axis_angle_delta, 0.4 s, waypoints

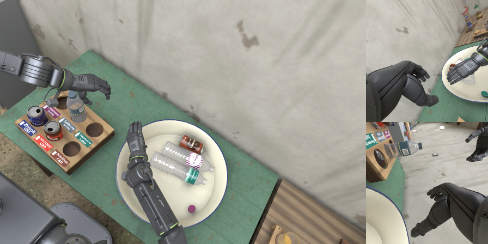R 512 -92 193, 73 13 -67, 28 84 47, 81, tips 12 -9 104, 17 87 105, 3 88 105, -10 88 103, -23 86 87. L 461 44 381, 17 -21 -96, -77 57 -26, 45, tips 13 -10 105, 18 -68 105, 3 -68 105, -11 -69 102, -23 -70 92. Base. Camera 141 -340 1119, 50 14 -86, 54 -82 18

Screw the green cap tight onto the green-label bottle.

right position: 1.1 -13.0 -2.3; rotation: 0.36 0.69 -0.63 30.3; thumb: 0.0 0.0 0.0; index: 0.0 0.0 0.0; middle: 0.0 0.0 0.0; ring: 0.0 0.0 0.0; little: 0.0 0.0 0.0
left position: -0.9 -9.1 -14.8; rotation: 0.26 0.49 0.83 23.7; gripper: 4.5; thumb: 0.0 0.0 0.0; index: 0.0 0.0 0.0; middle: 0.0 0.0 0.0; ring: 0.0 0.1 0.0; little: 0.0 0.0 0.0
base: 0.0 0.0 0.0
